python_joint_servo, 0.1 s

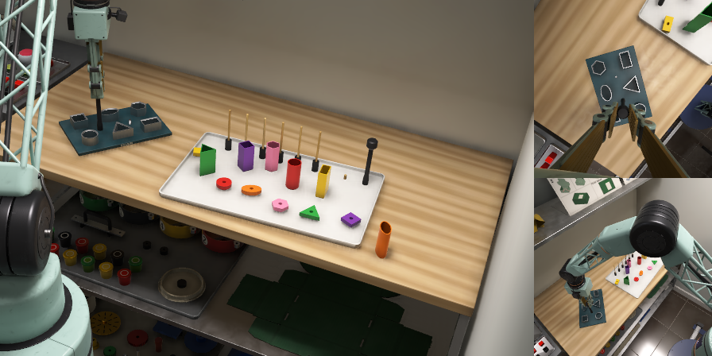R joints -24 42 93 0 45 85, 790 342 998, 0 0 -100, -87 -49 0, 26. Torso joints 151. Base. Camera -692 -732 1987, 76 29 -57, 40 -91 7
arm.servo_j([-0.423, 0.729, 1.620, -0.003, 0.792, 1.486])
arm.gripper.move(0.026)
torso.move(0.151)
base.move(0.000, 0.000, 0.000)

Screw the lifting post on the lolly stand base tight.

arm.servo_j([-0.425, 0.727, 1.620, -0.004, 0.794, 1.832])
arm.gripper.move(0.000)
